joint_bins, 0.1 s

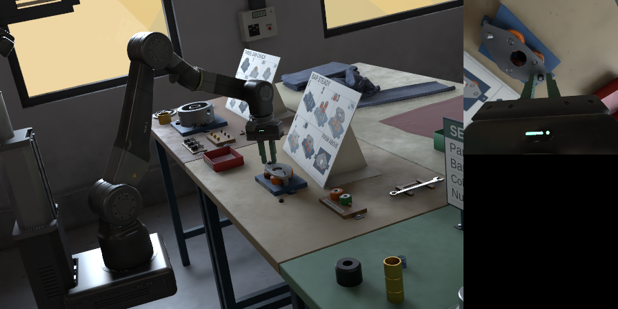R joints -23 35 80 0 65 150, 558 141 67, 0 0 -100, -79 61 0, 22. Torso joints 411. Base. Camera 116 -1507 697, 18 93 -33, 95 -25 -17

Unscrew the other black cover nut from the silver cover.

128 128 128 128 128 128 0 128 128 128 128
